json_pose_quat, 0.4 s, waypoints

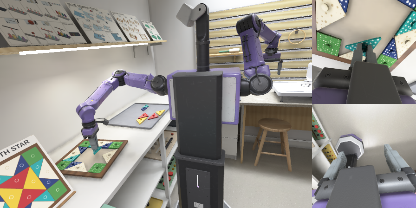R 474 -346 323, 0 0 -100, 0 -100 0, 94. L -229 548 77, 1 0 -100, 93 37 1, 12. Base. Camera -834 -142 564, 86 41 -32, 40 -91 -11
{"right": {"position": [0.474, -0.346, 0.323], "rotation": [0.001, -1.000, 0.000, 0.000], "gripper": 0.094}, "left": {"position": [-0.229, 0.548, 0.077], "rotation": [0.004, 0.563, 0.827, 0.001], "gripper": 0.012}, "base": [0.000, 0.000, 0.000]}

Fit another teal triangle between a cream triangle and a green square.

{"right": {"rotation": [0.000, -1.000, 0.000, 0.000]}, "left": {"position": [-0.307, 0.533, 0.061], "rotation": [0.001, 0.512, 0.859, -0.002], "gripper": 0.000}}
